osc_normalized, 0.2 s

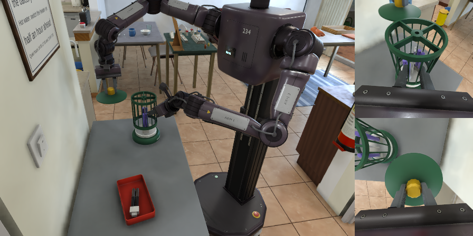R 552 -374 232, 0 1 -100, 97 -25 0, 32. L 429 -187 171, 26 -78 -57, -95 -31 0, 25. Base. Camera 864 635 746, -48 -68 -55, -83 56 3

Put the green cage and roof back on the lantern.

[0.000, 0.000, 0.000, 0.000, 0.000, 0.000, 0.59, 0.000, -0.001, -0.082, 0.000, 0.000, 0.000, 0.74, 0.000, 0.000, 0.000]
